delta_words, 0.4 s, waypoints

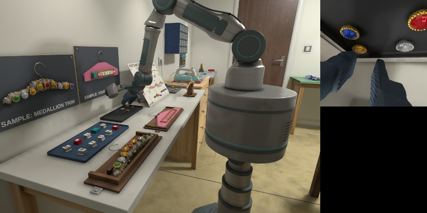R -219 309 1125, -53 66 53, -76 -9 -65, 26. Base. Camera 350, 0 29 96, 100 0 0

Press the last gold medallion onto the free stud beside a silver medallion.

R right 5 up 1 away 7 ccw 1 B500500500
